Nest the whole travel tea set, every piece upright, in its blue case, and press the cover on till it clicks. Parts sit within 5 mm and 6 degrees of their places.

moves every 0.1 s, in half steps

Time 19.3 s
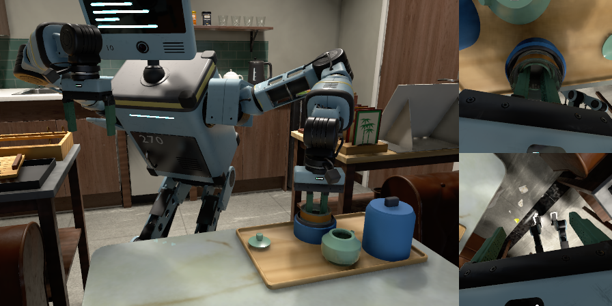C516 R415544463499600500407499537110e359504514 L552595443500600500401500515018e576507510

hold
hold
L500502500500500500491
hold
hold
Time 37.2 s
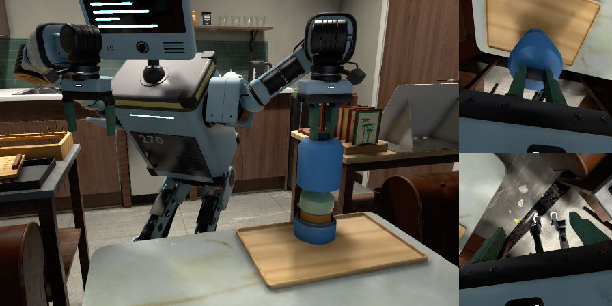C516 R414544463499600500407499537110e359504514 L552544443500600500403500474029e570493519

L500576500
L500572500e511518494
L500558500
L500538500
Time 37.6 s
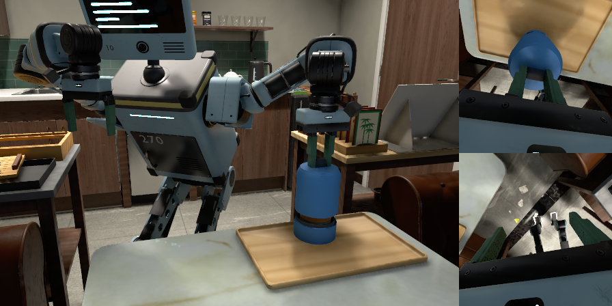C516 R415544463499600500407499537110e359504514 L552561443500600500403500474029e572497517

L500518500
hold
hold
hold
L500500500
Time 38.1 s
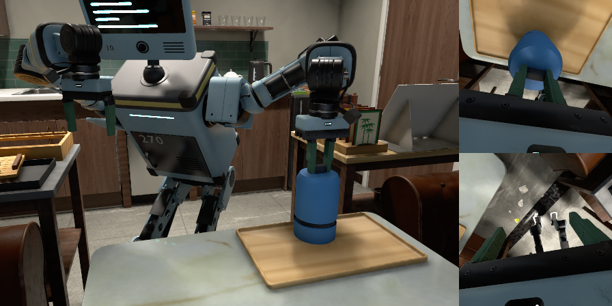C516 R415544463499600500407499537110e359504514 L552563443500600500403500474029e573498517

L501502502
L501508502
L500514500
L500518500
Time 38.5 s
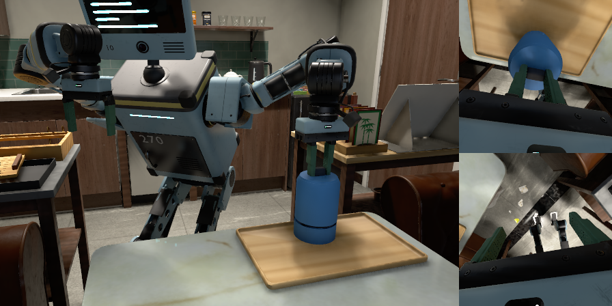C516 R415544463499600500407499537110e359504514 L552565443500600500403500474029e573498517

L500518500
L500518500
L500526500
L502532499
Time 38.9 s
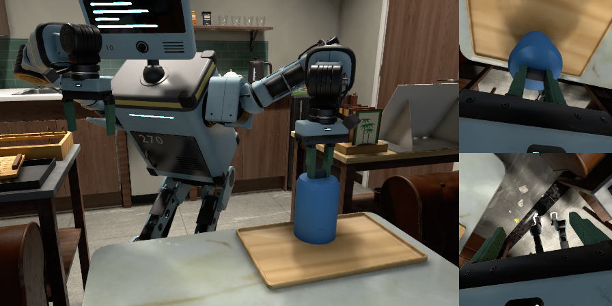C516 R414544463499600500407500537110e359504514 L552566443500600499403500474029e574499517

L502536499
L500538500
L500536500503500500500
L501522502
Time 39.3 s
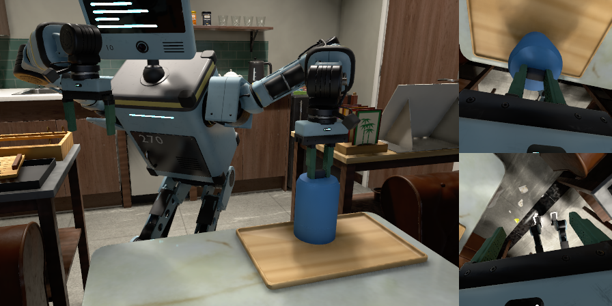C516 R414544463499600500407500537110e359504514 L552566443500600499403500474029e574499517

L501508502
L500498500
L500488500
L500488503
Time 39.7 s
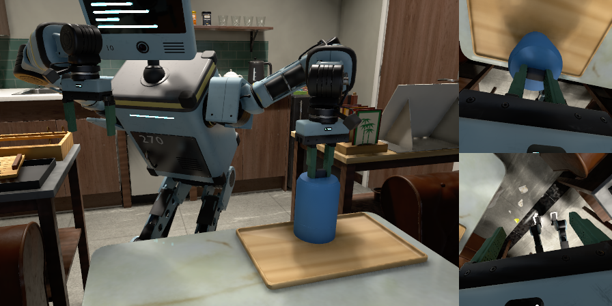C516 R415544463499600500407499537110e359504514 L552566443500600500403500474029e573499517

hold
hold
hold
L500504500
L500512500500500500517
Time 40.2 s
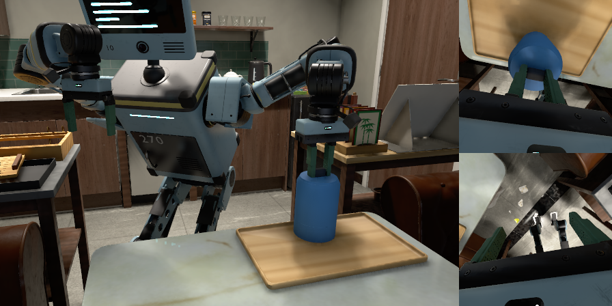C516 R415544463499600500407499537110e359504514 L552565443500600500403500474029e573499517

L500510500
hold
hold
L500498500
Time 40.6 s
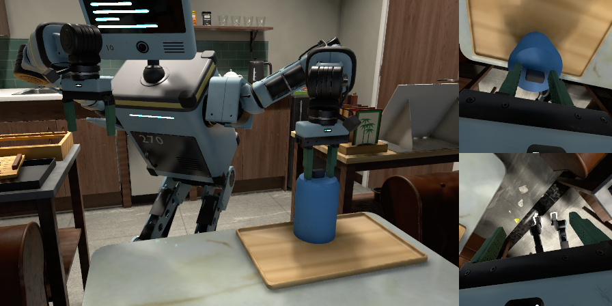C516 R415544463499600500407499537110e359504514 L552567443500600500403500474046e574499517

L501480502
L503456507
L516438526
L532432546500500500534
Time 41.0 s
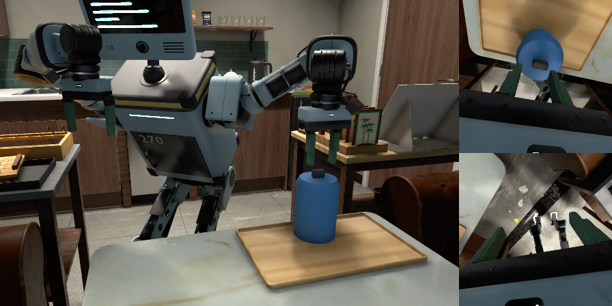C516 R414544463499600500407499537110e359504514 L555557447500600500403500474046e573497520

L544442564e499476575
L551462572e499484581
L543478563
L530490543
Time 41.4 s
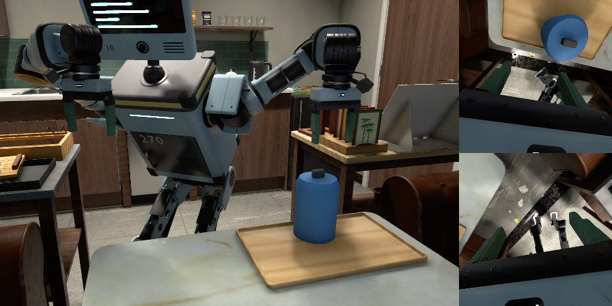C516 R415544463499600500407499537110e359504514 L564549461500600500403500474080e573494536

L515494521
hold
L500500500
hold
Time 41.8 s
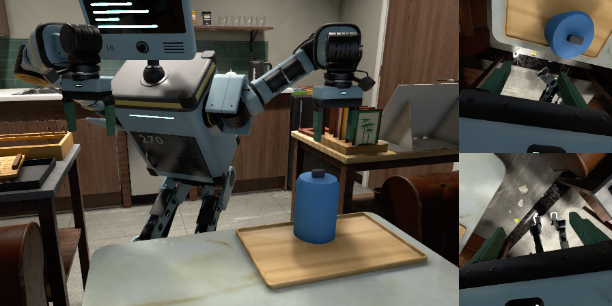C516 R414544463499600500407499537110e359504514 L565548462500600500403500474080e573494539

hold
hold
hold
hold
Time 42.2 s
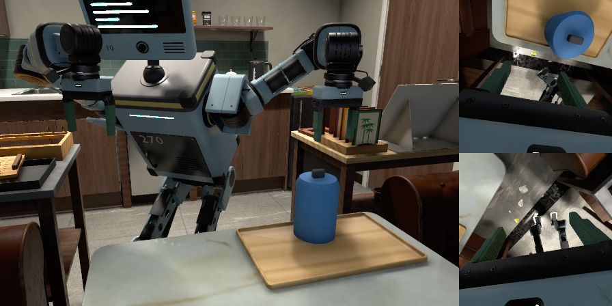C516 R415544463499600500407499537110e359504514 L565548462500600500403500474080e573494539

hold
hold
hold
hold
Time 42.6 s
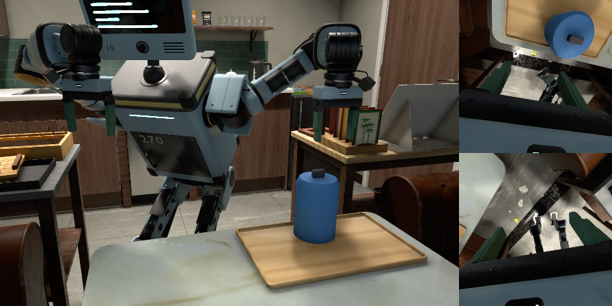C516 R415544463499600500407499537110e359504514 L565548462500600500403500474080e573494539

done
